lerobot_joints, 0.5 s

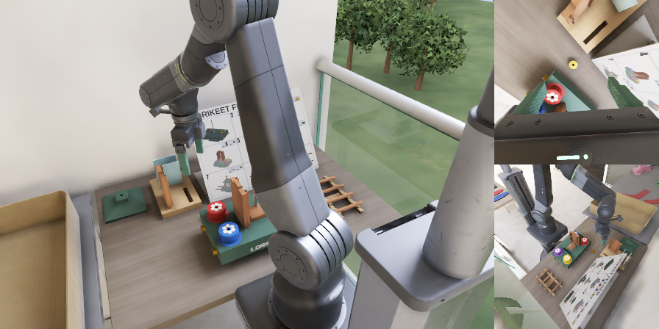R joints -21 28 91 0 61 -32, 507 99 211, 0 0 -100, 80 -60 0, 100. Torso joints 470. Base. Camera -294 258 738, 76 -31 -57, -41 -91 -6
{"j1.pos": -20.7, "j2.pos": 28.5, "j3.pos": 90.5, "j4.pos": -0.2, "j5.pos": 61.0, "j6.pos": -32.0, "grip.pos": 91, "t1.pos": 470.5, "forward.pos": 0.0, "left.pos": 0.0, "turn_left.pos": 0.0}

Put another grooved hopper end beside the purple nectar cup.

{"j1.pos": -25.3, "j2.pos": 41.2, "j3.pos": 74.1, "j4.pos": 0.1, "j5.pos": 64.5, "j6.pos": -60.4, "grip.pos": 91, "t1.pos": 470.5, "forward.pos": -0.1, "left.pos": 0.1, "turn_left.pos": 0.0}
